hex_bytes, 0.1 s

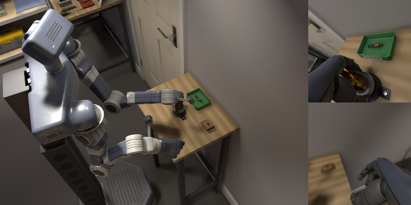R -18 1026 628, 14 82 56, 97 0 -24, 20, tips 15 23 124, 15 72 125, 7 43 74, -10 40 66, -22 39 59. L 12 1150 920, 0 100 0, -29 0 -96, 50, tips 16 -14 124, 21 -79 125, 4 -78 125, -13 -72 122, -28 -74 109. Base. Camera 1197, -8 76 64, 99 10 0

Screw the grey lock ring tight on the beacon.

800800800800800800CB68008008008008008008008008008008008008008008008008008007FC7F6A86A26800800800800800800800800800800800800800800800800800800
